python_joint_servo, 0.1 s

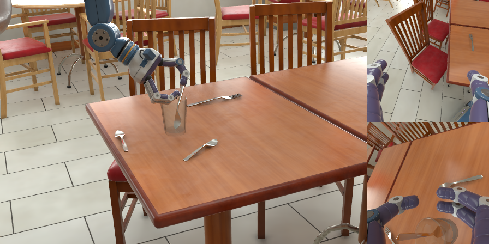R joints 114 -14 119 -98 -49 -36, 441 -359 893, 20 -78 -60, -79 23 -56, 25, tips 0 -21 129, 12 20 131, -12 20 130. L joints 150 28 110 69 -18 -34, 637 235 1113, 61 -45 -65, -61 -79 -1, 126, tips 0 75 145, 12 -74 147, -12 -74 147. Torso joints 798. Camera -619 -856 1289, 84 39 -38, 41 -91 -5
right.servo_j([1.982, -0.242, 2.070, -1.704, -0.847, -0.631])
right.gripper.move(0.025)
right.move_thumb(0.000, -0.021, 0.129)
right.move_index(0.012, 0.020, 0.131)
right.move_middle(-0.012, 0.020, 0.130)
left.servo_j([2.614, 0.495, 1.919, 1.211, -0.310, -0.591])
left.gripper.move(0.126)
left.move_thumb(0.000, 0.075, 0.145)
left.move_index(0.012, -0.074, 0.147)
left.move_middle(-0.012, -0.074, 0.147)
torso.move(0.798)

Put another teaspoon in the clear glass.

right.servo_j([2.036, -0.074, 2.067, -1.645, -0.717, -0.573])
right.gripper.move(0.024)
left.servo_j([2.615, 0.493, 1.920, 1.214, -0.310, -0.593])
